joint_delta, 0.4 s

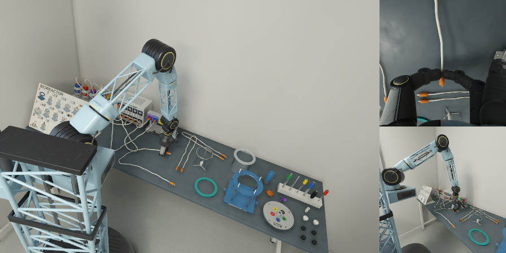R joints 32 53 1 114 7 10 -27, 565 -301 843, 7 -1 -100, 98 -20 7, 0, tips 0 -14 158, 30 116 165, 0 9 160, -30 120 161. Torso joints 649. Base. Camera -588 -432 2015, 78 1 -62, 15 -97 17

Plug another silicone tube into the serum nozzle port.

R514469525461479633421500t500503498i500505496m500495498r500498501 B500500500
